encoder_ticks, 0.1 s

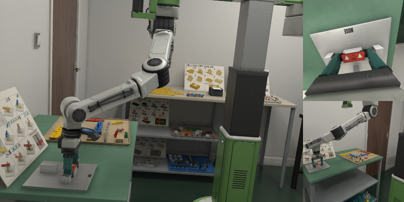R joints -92 63 102 61 -71 -68 25, 636 432 36, 0 0 -100, 0 100 0, 79. Torso joints 607. Base. Camera 383 1546 528, -2 -98 -20, -100 0 7
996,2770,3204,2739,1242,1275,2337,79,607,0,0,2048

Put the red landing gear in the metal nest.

996,2770,3203,2739,1242,1275,2337,89,607,0,0,2048
